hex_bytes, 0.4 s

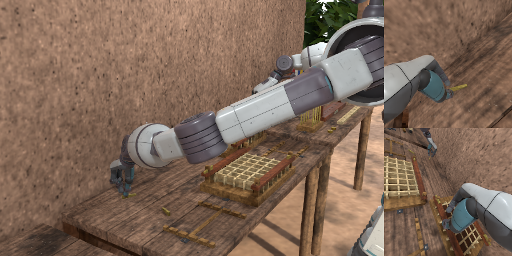R 347 530 1997, -1 100 0, -98 -1 -21, 11, tips 21 36 153, 23 81 154, 9 54 92. L -269 717 1483, -2 100 2, 69 3 -72, 4, tips 22 -41 154, 24 -76 155, 9 -54 93. Base. Camera 754, 0 30 95, 100 0 0

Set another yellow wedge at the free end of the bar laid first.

800800800800800800E868008008008008008008008008008198078A7800800800FFD7F67A880180A85A802800800800800800800
